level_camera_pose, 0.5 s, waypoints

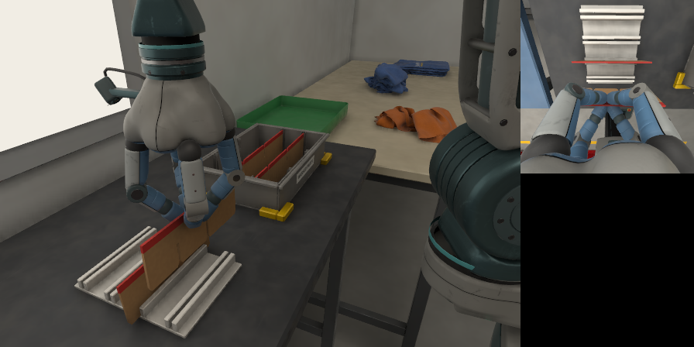R -82 221 342, 0 100 0, 94 0 33, 5, tips 0 -12 152, 11 0 152, 0 11 152, -11 0 151. Camera 357, 0 44 90, 100 1 0
R480555335500600500594500533005t500500500i500500500m500500500r500500500

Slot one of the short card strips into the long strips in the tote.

R486552362500600500561500579000t500510494i478500484m500479486r520500486
